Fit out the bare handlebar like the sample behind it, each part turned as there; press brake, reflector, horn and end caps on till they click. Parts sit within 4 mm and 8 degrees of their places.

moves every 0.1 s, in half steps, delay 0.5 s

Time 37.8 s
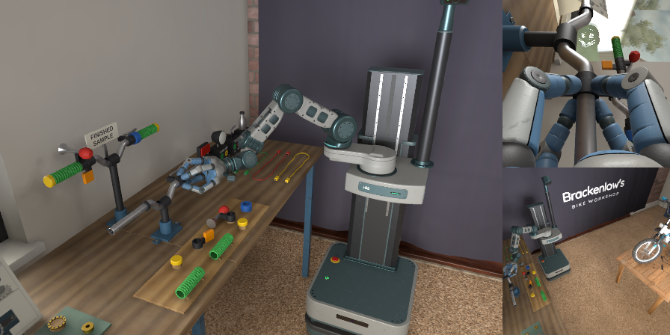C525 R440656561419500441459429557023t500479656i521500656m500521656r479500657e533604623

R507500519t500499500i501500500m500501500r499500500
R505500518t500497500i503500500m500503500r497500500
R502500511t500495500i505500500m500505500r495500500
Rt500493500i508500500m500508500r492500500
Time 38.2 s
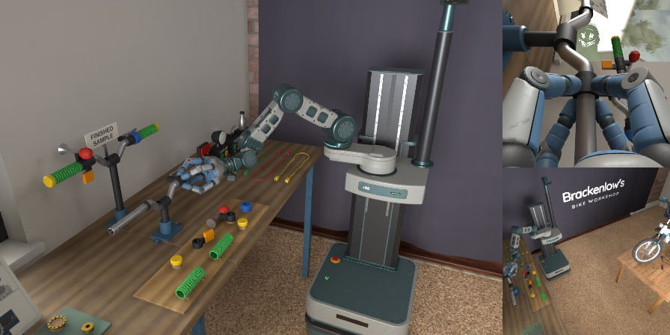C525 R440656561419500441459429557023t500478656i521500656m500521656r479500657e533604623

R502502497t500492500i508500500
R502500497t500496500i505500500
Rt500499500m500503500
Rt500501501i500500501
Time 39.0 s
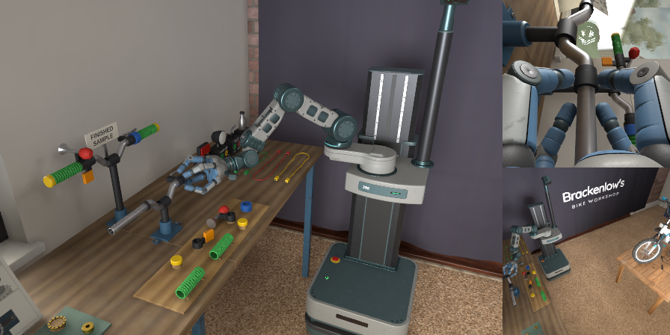C525 R441656563418500442460429557043t500468657i532500657m500530657r469500657e533603623

R524500554
R535498582e527498572
R543500595m500502500
R550500602
R552500592502498497500
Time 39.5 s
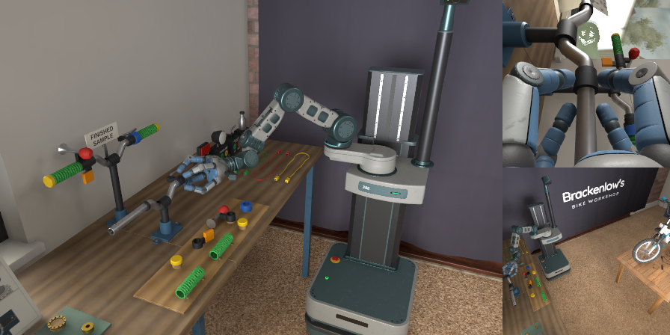C525 R441657564418500442460429557046t500467658i533500658m500533657r468500657e534603625

R553502558508498484500
R555504522515500469500
R555506486520502458500
R553508470525504452500
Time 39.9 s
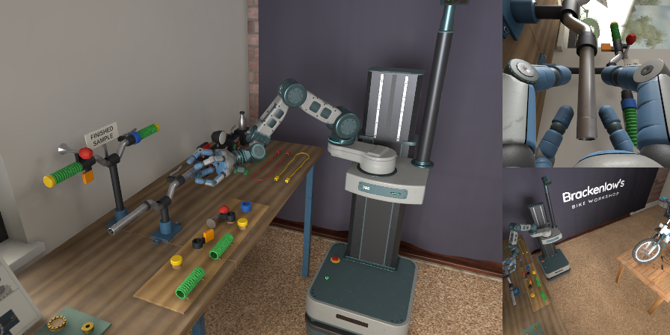C525 R452657587418500443460429557055t500463658i537500658m500537658r463500657e540602641

R551510466527506448500
R549510465527510448500
R550510464527512451500
R550510461527512451500
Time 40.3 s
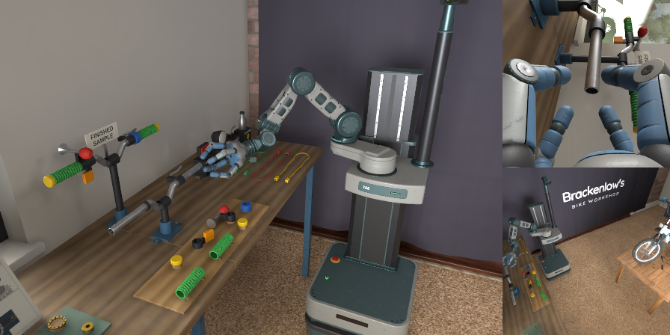C525 R463658590421526444444434550055t500463658i537500658m500537658r463500657e551588644

R550510461528512449500
R550508461528512449500
R549510458529512452500
R548512460529512452500
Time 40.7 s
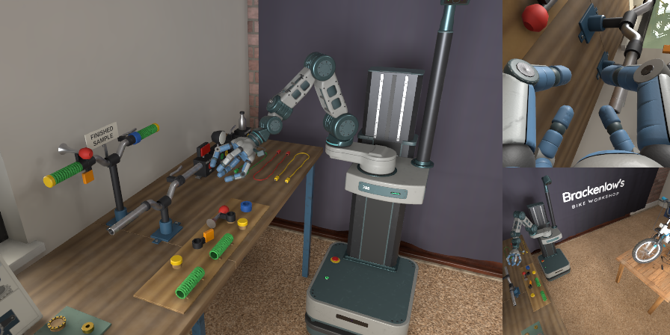C525 R473661583432558455427447543055t500463658i538500658m500537658r463500657e566576634

R544522462528512456500
R537532469525510462500
R524542478515506477500
R512546489e477516480
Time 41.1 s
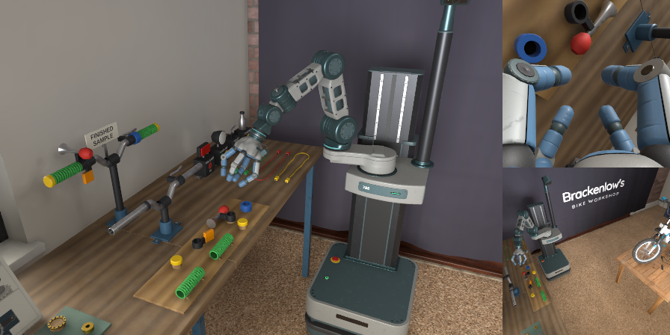C525 R484664576455586474415467541055t500463658i538500658m500537658r463500657e569574624

R507530497501500498500
R503510499
hold
hold
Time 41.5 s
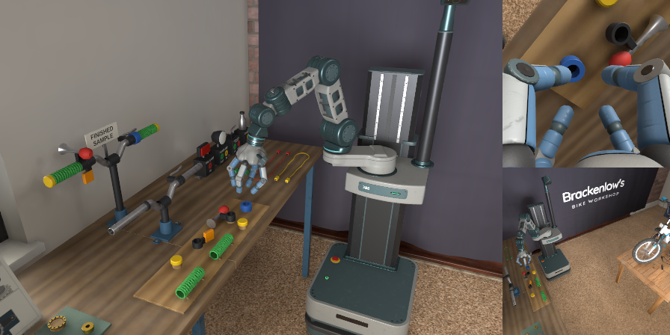C525 R492672569479597492411484542055t500463658i538500658m500537658r463500657e561577611

R499522502t500501500i499500500m500499500
R499542502t500504499i494500499m500494499r505500499
R499542502t500503500i497500500m500497500r503500500
R500530500t500503499i495500499m500495499r505500499
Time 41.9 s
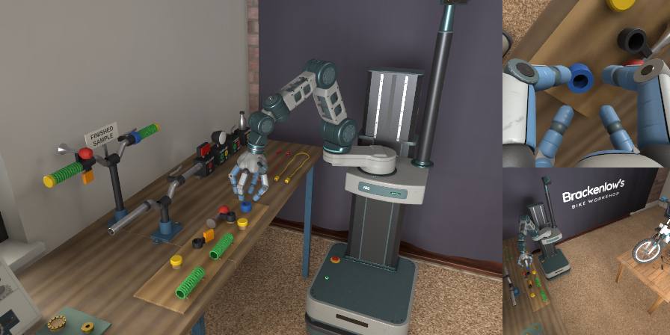C525 R493675569479597493411484542055t500463658i538500658m500537658r463500657e560579610

R502526501t500499500i500500501m500500501r499500500
R501524498t500500501i501500500m500501500r500500501
R500514500t500500501i501500500
hold
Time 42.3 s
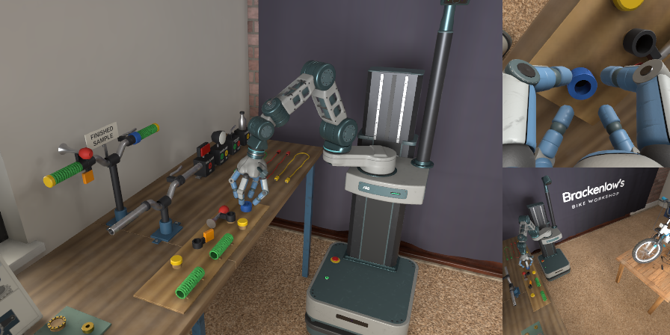C525 R493682569479597493411484542049t500465657i534500657m500534657r465500657e557580609

hold
Rt500506499i495500500m500495500r506500499
hold
Rt500506500r506500500
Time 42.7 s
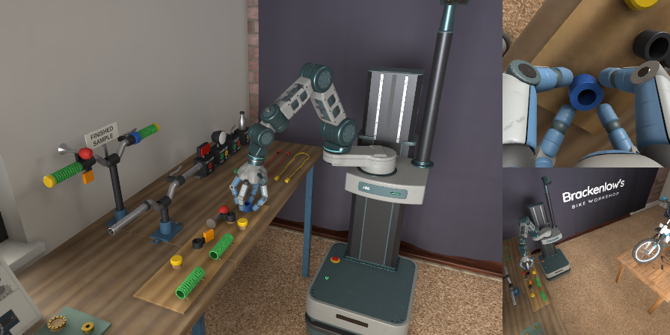C525 R493686569479597492411484542049t500466658i534500657m500534657r466500658e556582607

Rt500504500i495500500m500495500r505500500
Rt500499500i495500500m500500501r504500500
Rt500502499i497500499m500497499r503500499
Rt500505498i493500497m500492497r507500497
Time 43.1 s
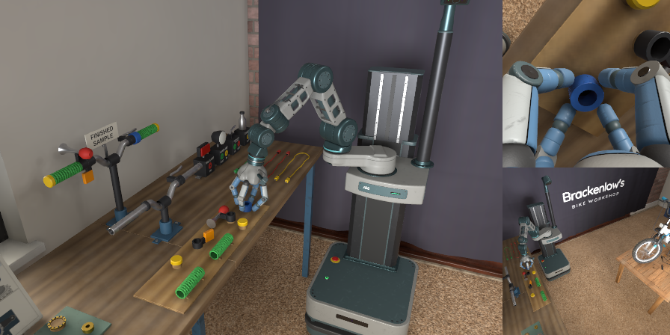C525 R493686569479597492411484542042t500470657i531500657m500531657r470500657e556582608

Rt500509497i488500495m500487495r512500495
Ri488500495m500488495r512500495
hold
hold
R500486500
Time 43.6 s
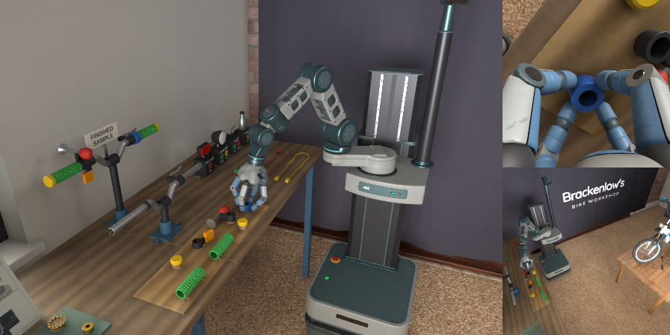C525 R493686569479597492411484542039t500472657i529500658m500530658r472500658e556582608

R500470500
R502456501
R502448504496502502500
R506442516483510508500
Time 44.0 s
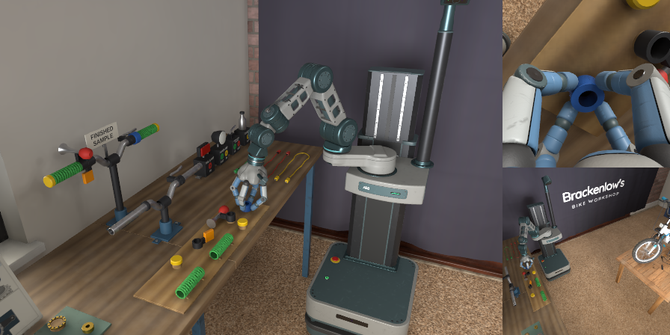C525 R493686569479597492411484542036t500473657i528500657m500528657r473500657e556582608

R512440529469522515500
R513442539457526518500
R506448542454526515500
R493456551452524514500
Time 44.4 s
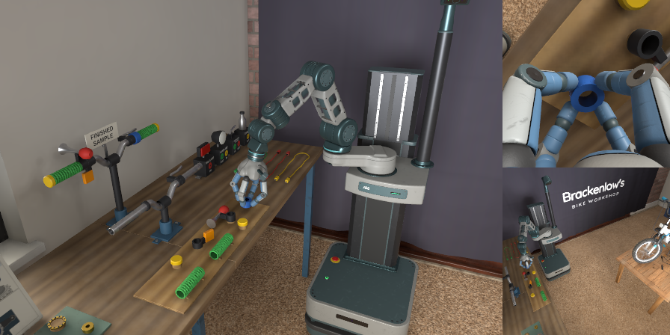C525 R493679569479597492411484542036t500473657i528500657m500528657r473500657e560579610

R484464554452524512500
R476472556450522510500e512500565
R468478553451520509500
R458484549450516508500
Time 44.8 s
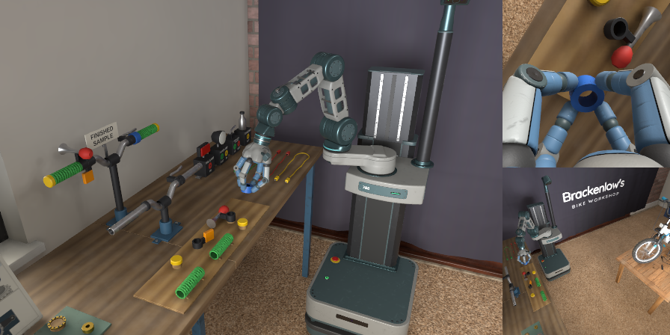C525 R495667575466590473420487559036t500473657i528500657m500528657r473500657e573573627

R449490538446514505500
R440496530446514503500
R434502524446512503500
R430504519446510503500
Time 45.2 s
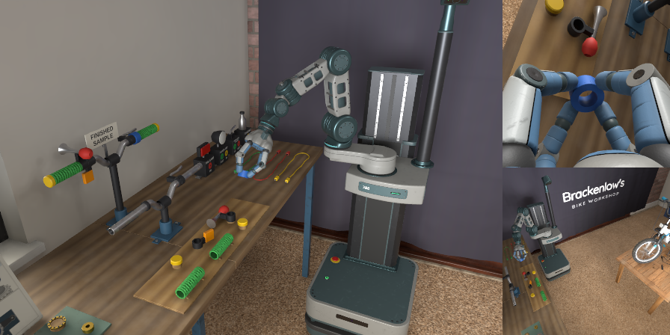C525 R489658588450570449434508575036t500473657i528500657m500528657r473500657e577573641

R429506518446508503500
R430506516444504502500
R431506514445502500500
R442508512455500499500
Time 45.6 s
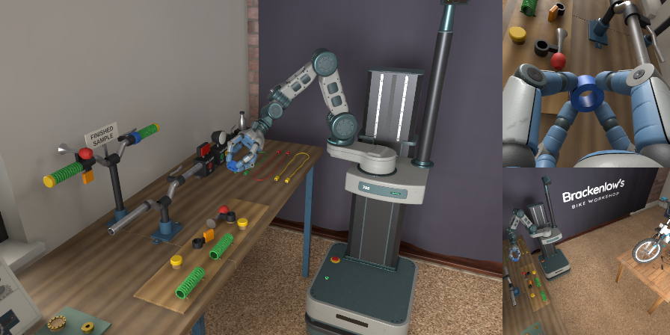C525 R479656593443548433441532574036t500473657i528500657m500528657r473500657e561579650

R457506508464498500500
R477504502480498501500
R491502499
R499500497499500502500
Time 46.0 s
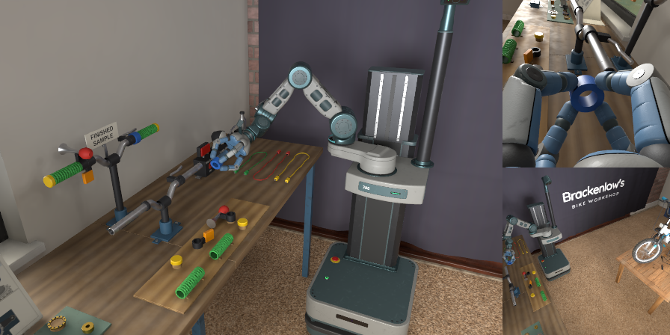C525 R463656597439518423444560558036t500473657i528500657m500528657r473500657e540598659

hold
hold
R496500488499500502500
R491502477497498501500
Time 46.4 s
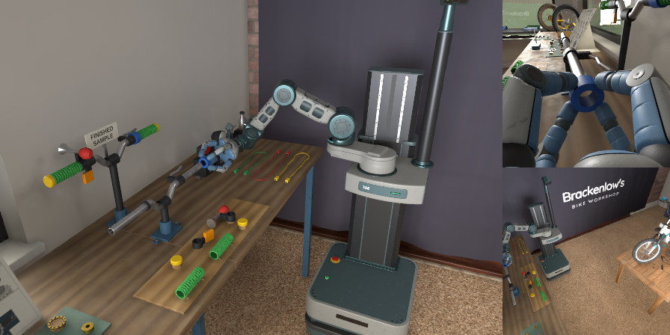C525 R456656599440501420444571543036t500473657i528500657m500528657r473500657e533609661

R489502476497498501500
R493500481
R494500484
R493500486
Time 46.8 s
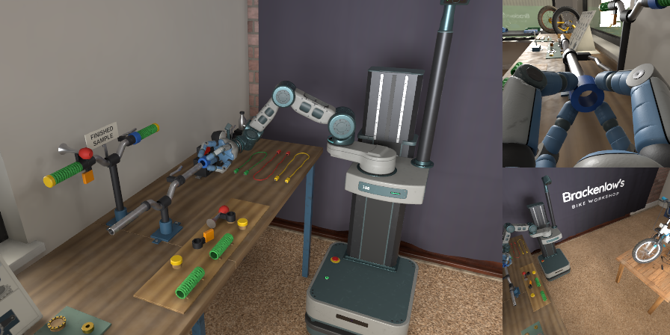C525 R455656598440501420444571543036t500473657i528500657m500528657r473500657e533610660

R497500491
hold
R500498500
hold
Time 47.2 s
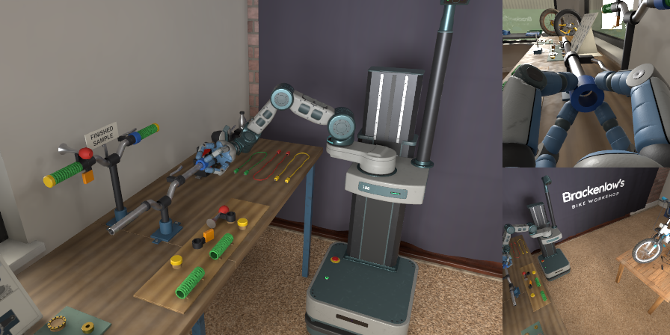C525 R454656594441499420443571541036t500473657i528500657m500528657r473500657e531612657

R499500497
R494500484
R484500466
R476500446
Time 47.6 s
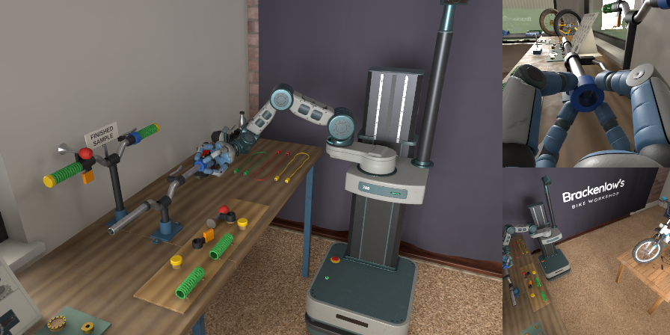C525 R453656592441499420443571541036t500473657i528500657m500528657r473500657e530612656

R471500435
R470500433
R472500434
R475500443
R481500456
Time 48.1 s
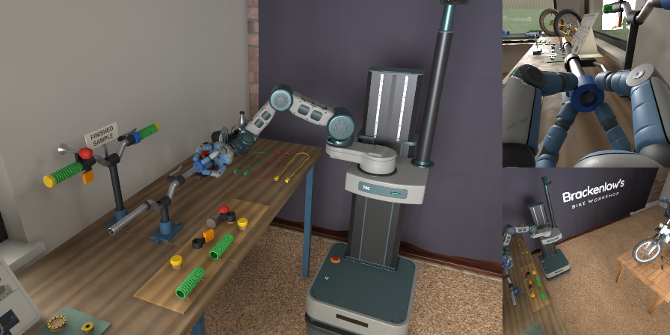C525 R450656587441499419443571541036t500473657i528500657m500528657r473500657e528612651

R489500476
Rt500507497i491500497m500492497r510500496
hold
hold
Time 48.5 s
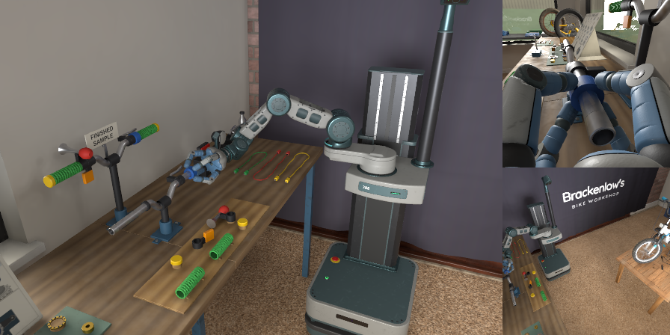C525 R444656573441499419443571541036t500473657i528500657m500528657r473500657e525614640

Rt500505498i493500498m500494498r508500497
Rt500502499i498500499m500498499r503500499
Rt500499500i501500500m500501500r499500500
Rt500497500i503500500m500503500r497500500
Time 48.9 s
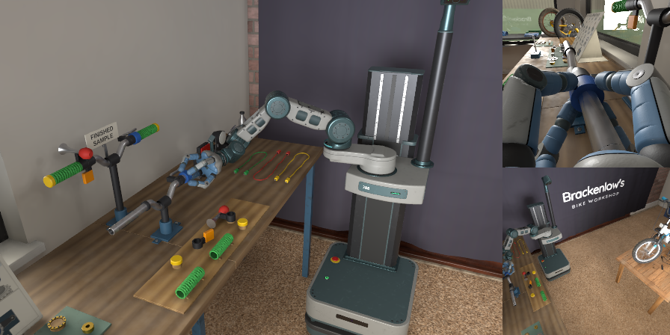C525 R442656568441499420443571541036t500473657i528500657m500529657r473500657e524614638

Rt500495500i505500500m500505500r495500500
hold
Rt500497500m500502500r496500500
Rt500498500
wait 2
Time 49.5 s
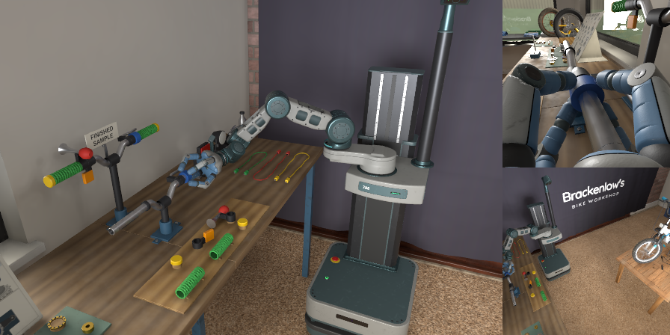C525 R442656568440499420443571541043t500470657i531500658m500532657r470500657e524614638

hold
R511500524t500496500i503500500m500503500r496500500e510502525
R524500554
R536498583i503500500m500503500r497500500
R545498589t500494501i506500500m500506500r494500500
R556496587503498499500i506500500m500506500
R564494573509500497500t500496500
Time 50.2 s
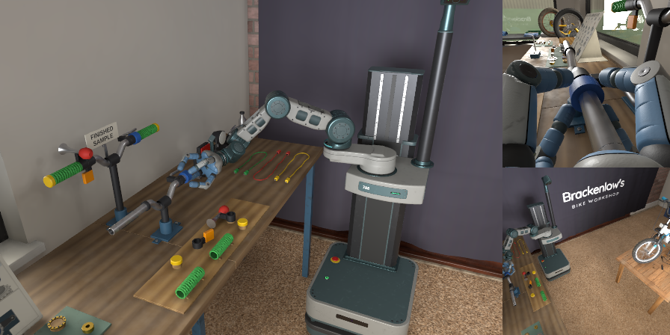C525 R443657569441499420443571541050t500466657i534500658m500534657r465500658e525614639

R572488533527502489500
R579484492543504482500
R586482463549504480500
R586484453551504476500
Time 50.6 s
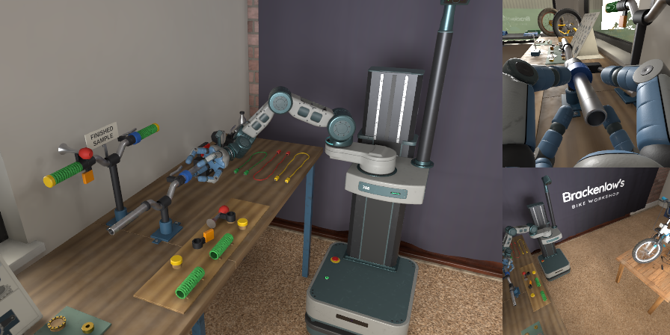C525 R450657586440500420443571542060t500460658i539500658m500539658r460500658e530611654

R574488446552502475500
R561492440553502477500
R545498431551502476500e581468431
R533502421552504475500e543486430
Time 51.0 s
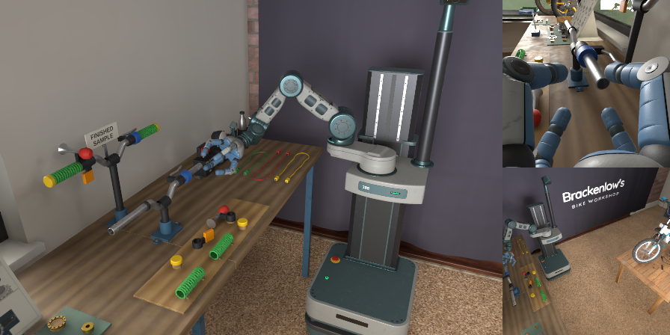C525 R468654590439526425452563561066t500458657i542500658m500542658r458500658e549587651

R518506411552502475500e505498415
R510510401551500473500e472506396
R505514398549500472500
R503516397549500472500
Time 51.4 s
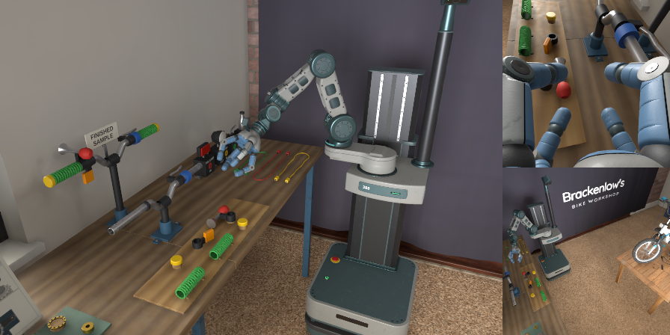C525 R481654579444557440461546580066t500458657i543500658m500543658r458500658e571573635

R504518395549498472500
R504518395546496473500
R506514411540498476500
R506512430529498481500
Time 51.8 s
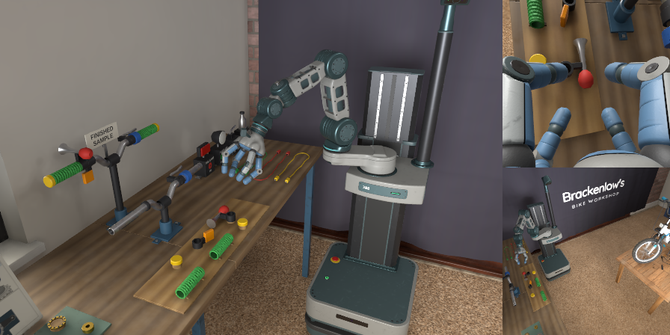C525 R485656561458584467467520592066t500458657i543500658m500543658r458500658e567574615

R507508459517500489500
hold
R500500500
hold
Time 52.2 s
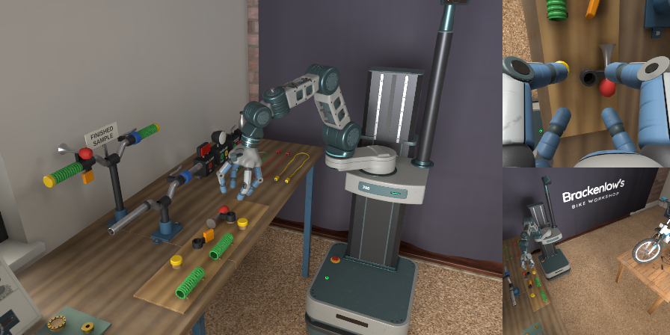C525 R486660541477597497467495594066t500458657i543500658m500543658r458500658e555586582

hold
hold
hold
R501500498 B504500499
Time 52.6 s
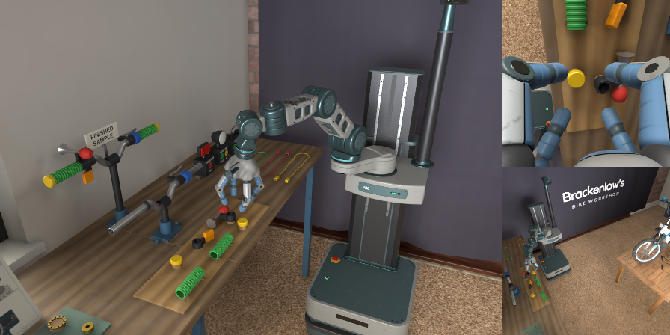C525 R487661535484598507466488593066t500458657i543500658m500543658r458500658e553593571

B516500499
B532500500
B544500500
B549500500
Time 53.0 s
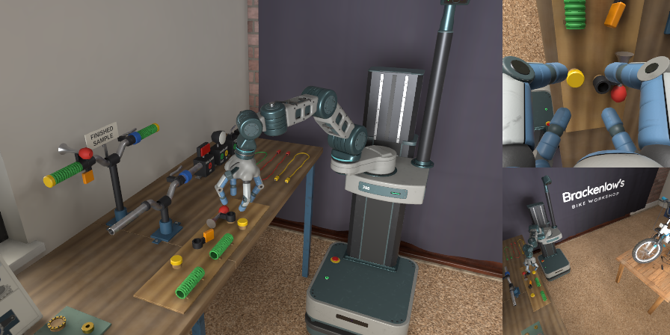C525 R487662535484598508466487593066t500458657i543500658m500543658r458500658e553593571

B547500500
B538500500
B524500500
hold
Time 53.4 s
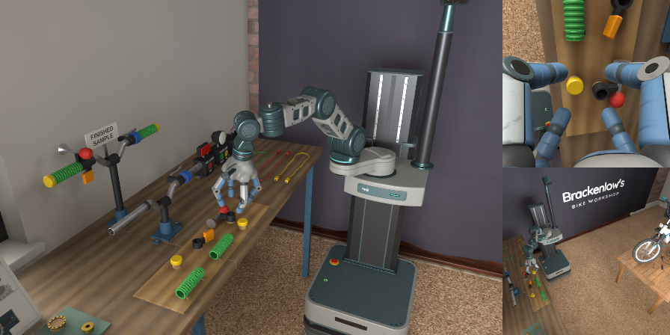C525 R481662523484598508466487593066t500458657i543500658m500543658r458500658e548593559

hold
hold
hold
R504530501
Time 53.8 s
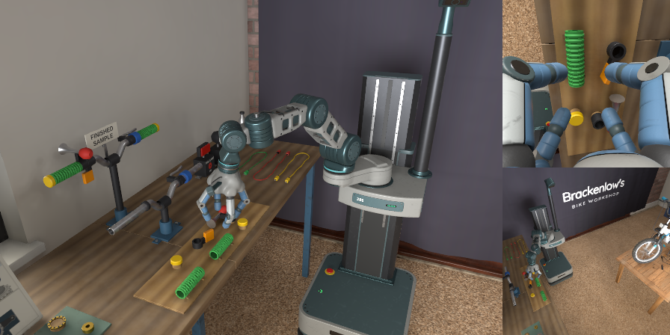C525 R474662508484598508466487593066t500458657i543500658m500543658r458500658e540593544

R508556505
R507566504
R503560499
R503536499
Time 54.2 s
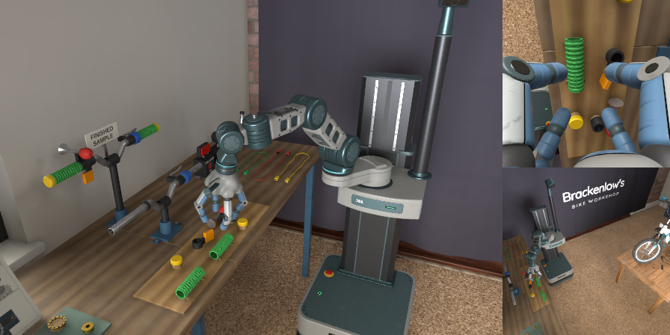C525 R474662508484598508466487593066t500458657i543500658m500543658r458500658e540593544

hold
R500498500
hold
R500504500
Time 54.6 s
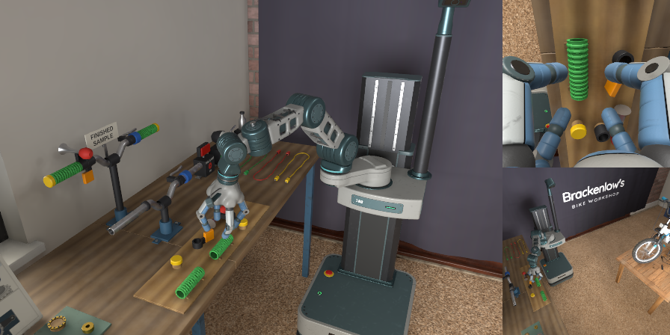C525 R475673509484598508466487593066t500458657i543500658m500543658r458500658e539594547

R499522502
R499538502
R499540502498498499500
R501530503
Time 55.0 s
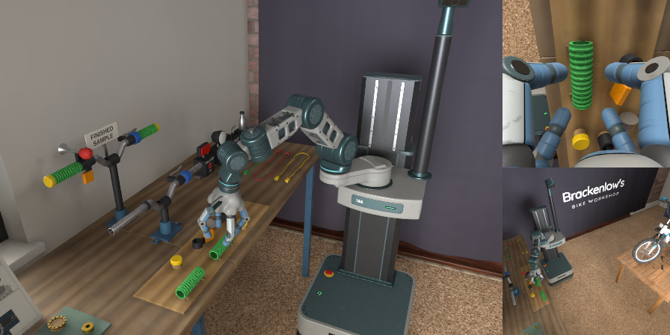C525 R475676509484598508466487593066t500458657i543500658m500543658r458500658e539594547

R501524503
R500522500
R500514500
hold
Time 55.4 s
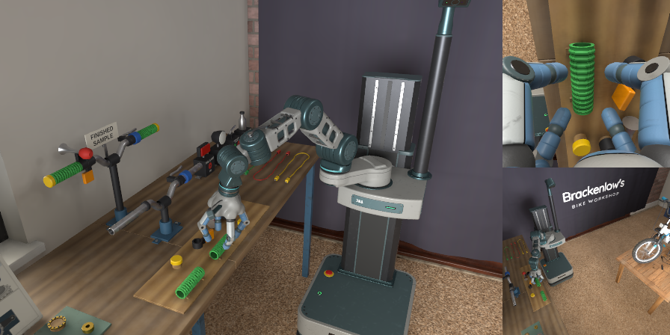C525 R475682509484598508466488593066t500458657i543500658m500543658r458500658e537595547

hold
Rt500505500i494500500m500495500r505500500
hold
Rt500505500m500495500r505500500
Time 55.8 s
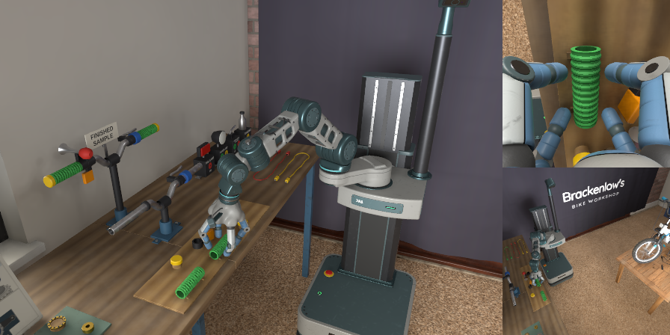C525 R475687509485599507466488593066t500458657i543500658m500543658r458500658e537596547

Rt500505500i494500500m500495500r505500500
Rt500505500i494500500m500495500r505500500
Rt500505500i494500500m500495500r505500500
Rt500499500i500500499m500495500r500500499
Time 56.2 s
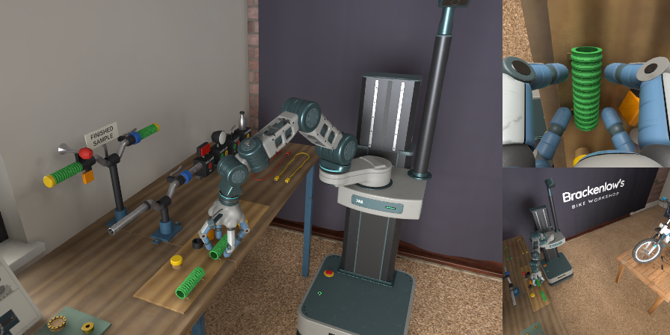C525 R475687509485599507466488593058t500462657i538500658m500539658r462500657e536596547

Rt500502499i495500498m500496498r505500498
Rt500504499i493500498m500495498r506500498
Rm500497498
Ri495500499
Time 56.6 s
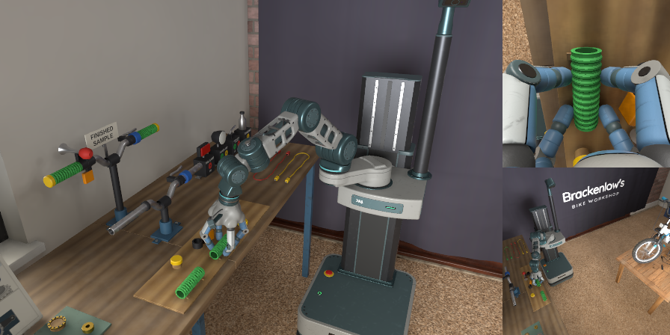C525 R475687509485599507466488593050t500466658i534500658m500535658r465500658e536596547

Rt500503499
Rm500497499
R500498500
R500486500
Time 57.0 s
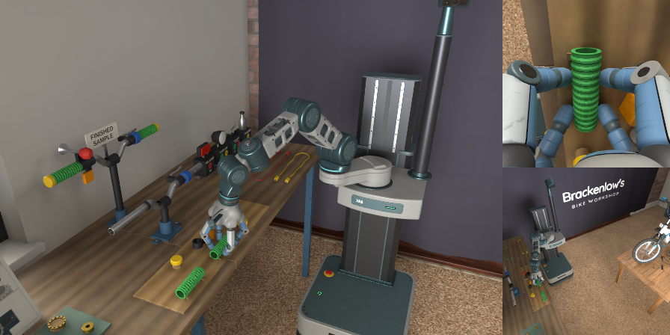C525 R475687509485599507466488593047t500467657i532500657m500533657r466500657e536596547

R500470500
R499456504
R498450518502500501500
R497456553
R495464588502500504500
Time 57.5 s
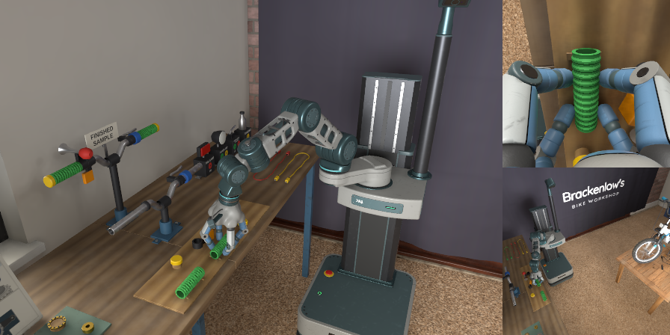C525 R475686509484599507466488593046t500467657i532500657m500533657r467500657e537596547

R492470607501500506500
R494472608502500504500
R494474608502500504500e516468575
R494474608504500505500e517474573
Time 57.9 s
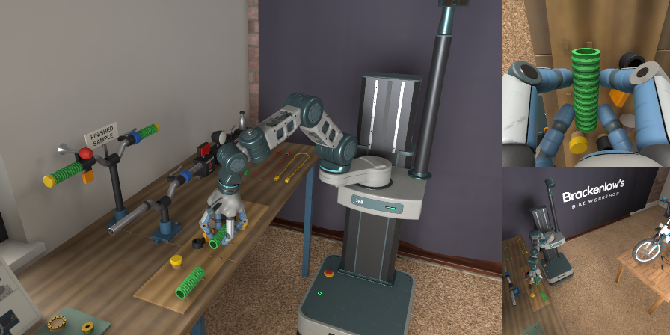C525 R474675517483598508466487593046t500467657i532500657m500533657r467500657e539591551

R493474610504502505500
R492474607502502504500
R492474607502500504500
R492474607502500504500
